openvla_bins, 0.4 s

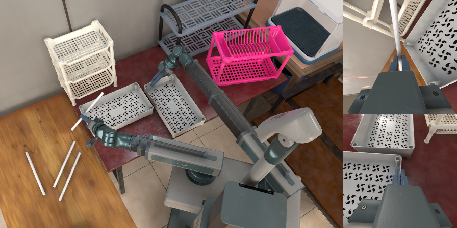R -109 -169 1753, -65 67 36, -50 -74 45, 2. L -426 15 1534, -65 -37 66, 57 34 75, 10. Camera 2214, 9 -51 -85

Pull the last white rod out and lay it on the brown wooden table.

128 128 128 128 128 128 1 87 176 128 81 116 96 0
